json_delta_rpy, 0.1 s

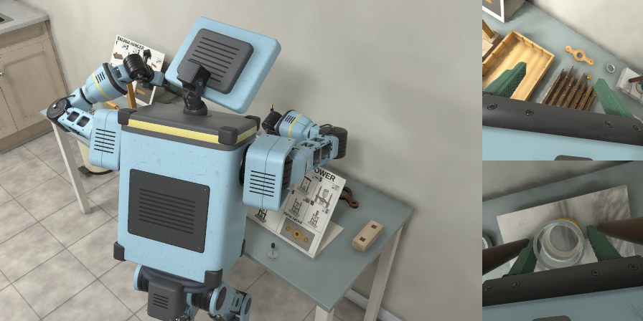R 591 -145 76, 37 -16 -91, -37 -93 1, 74. L 486 349 368, 69 -2 -72, -3 -100 0, 110. Base. Camera -884 -517 1207, 74 29 -61, 34 -94 -3

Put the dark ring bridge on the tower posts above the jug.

{"right": {"position": {"x": -6.5, "y": 3.4, "z": 17.0}}}
